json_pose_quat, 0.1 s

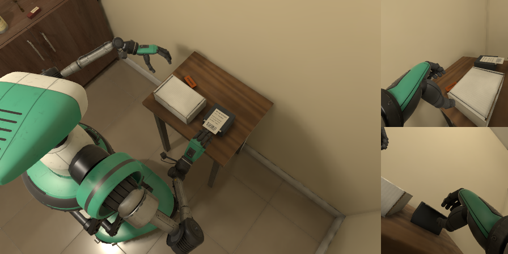R 446 -229 861, 91 3 -42, 42 1 91, 32, tips 15 23 124, 21 70 125, 4 71 125, -12 71 122, -28 73 109. L 568 134 949, 6 -56 -83, -79 48 -38, 76, tips 15 -1 124, 21 -93 125, 4 -92 125, -13 -93 122, -27 -94 107. Base. Camera 56 -476 1998, 31 26 -92, 64 -77 0
{"right": {"position": [0.446, -0.229, 0.861], "rotation": [0.376, 0.586, 0.604, 0.388], "gripper": 0.032, "thumb": [0.015, 0.023, 0.124], "index": [0.021, 0.070, 0.125], "middle": [0.004, 0.071, 0.125], "ring": [-0.012, 0.071, 0.122], "little": [-0.028, 0.073, 0.109]}, "left": {"position": [0.568, 0.134, 0.949], "rotation": [0.105, 0.429, -0.854, 0.275], "gripper": 0.076, "thumb": [0.015, -0.001, 0.124], "index": [0.021, -0.093, 0.125], "middle": [0.004, -0.092, 0.125], "ring": [-0.013, -0.093, 0.122], "little": [-0.027, -0.094, 0.107]}, "base": [0.000, 0.000, 0.000]}

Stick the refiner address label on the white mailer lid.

{"right": {"position": [0.468, -0.229, 0.861], "rotation": [0.375, 0.586, 0.607, 0.384], "gripper": 0.029, "thumb": [0.015, 0.024, 0.124], "index": [0.021, 0.069, 0.125], "middle": [0.004, 0.069, 0.125], "ring": [-0.012, 0.069, 0.122], "little": [-0.028, 0.072, 0.109]}, "left": {"little": [-0.028, -0.094, 0.107]}}
